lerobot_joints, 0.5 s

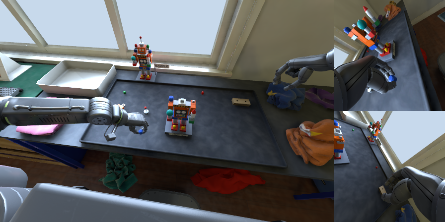R joints 123 76 -109 106 101 -64 1, 499 -324 283, 0 0 -100, 87 50 0, 19, tips 13 23 104, 20 55 106, 5 55 105, -8 34 55, -18 33 50. L joints 94 70 -119 134 66 -34 11, 375 163 66, 0 0 -100, -51 86 0, 12, tips 12 -27 104, 20 -51 105, 6 -51 104, -8 -34 51, -17 -33 46. Torso joints 611. Base. Camera 127 10 554, 61 9 -79, 14 -99 0
{"right_j1.pos": 123.4, "right_j2.pos": 76.0, "right_j3.pos": -108.6, "right_j4.pos": 106.5, "right_j5.pos": 101.2, "right_j6.pos": -64.2, "right_j7.pos": 0.7, "right_grip.pos": 24, "right_thumb_x.pos": 12.6, "right_thumb_y.pos": 23.3, "right_thumb_z.pos": 104.2, "right_index_x.pos": 19.7, "right_index_y.pos": 55.3, "right_index_z.pos": 105.7, "right_middle_x.pos": 5.3, "right_middle_y.pos": 55.0, "right_middle_z.pos": 104.9, "right_ring_x.pos": -8.0, "right_ring_y.pos": 33.6, "right_ring_z.pos": 55.5, "right_little_x.pos": -18.0, "right_little_y.pos": 33.0, "right_little_z.pos": 50.1, "left_j1.pos": 94.1, "left_j2.pos": 70.3, "left_j3.pos": -119.1, "left_j4.pos": 133.6, "left_j5.pos": 66.3, "left_j6.pos": -34.3, "left_j7.pos": 10.6, "left_grip.pos": 15, "left_thumb_x.pos": 12.5, "left_thumb_y.pos": -26.6, "left_thumb_z.pos": 103.7, "left_index_x.pos": 20.4, "left_index_y.pos": -51.0, "left_index_z.pos": 105.4, "left_middle_x.pos": 5.6, "left_middle_y.pos": -50.9, "left_middle_z.pos": 104.5, "left_ring_x.pos": -7.9, "left_ring_y.pos": -33.8, "left_ring_z.pos": 51.0, "left_little_x.pos": -17.4, "left_little_y.pos": -32.8, "left_little_z.pos": 46.1, "t1.pos": 611.1, "forward.pos": 0.0, "left.pos": 0.0, "turn_left.pos": 0.0}

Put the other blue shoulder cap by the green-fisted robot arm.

{"right_j1.pos": 123.2, "right_j2.pos": 76.0, "right_j3.pos": -108.8, "right_j4.pos": 106.5, "right_j5.pos": 101.1, "right_j6.pos": -63.9, "right_j7.pos": 0.6, "right_grip.pos": 23, "right_thumb_x.pos": 12.8, "right_thumb_y.pos": 24.0, "right_thumb_z.pos": 103.8, "right_index_x.pos": 19.7, "right_index_y.pos": 55.3, "right_index_z.pos": 105.7, "right_middle_x.pos": 5.2, "right_middle_y.pos": 54.9, "right_middle_z.pos": 104.7, "right_ring_x.pos": -8.0, "right_ring_y.pos": 33.7, "right_ring_z.pos": 54.7, "right_little_x.pos": -17.7, "right_little_y.pos": 33.0, "right_little_z.pos": 49.3, "left_j1.pos": 104.1, "left_j2.pos": 58.3, "left_j3.pos": -111.5, "left_j4.pos": 124.7, "left_j5.pos": 86.3, "left_j6.pos": -41.2, "left_j7.pos": 7.7, "left_grip.pos": 0, "left_thumb_x.pos": 14.2, "left_thumb_y.pos": -38.1, "left_thumb_z.pos": 100.0, "left_index_x.pos": 18.9, "left_index_y.pos": -43.6, "left_index_z.pos": 102.9, "left_middle_x.pos": 5.2, "left_middle_y.pos": -46.4, "left_middle_z.pos": 102.7, "left_ring_x.pos": -7.9, "left_ring_y.pos": -34.3, "left_ring_z.pos": 48.5, "left_little_x.pos": -17.6, "left_little_y.pos": -33.8, "left_little_z.pos": 43.9, "t1.pos": 612.9, "forward.pos": -0.1, "left.pos": 0.0, "turn_left.pos": 0.0}
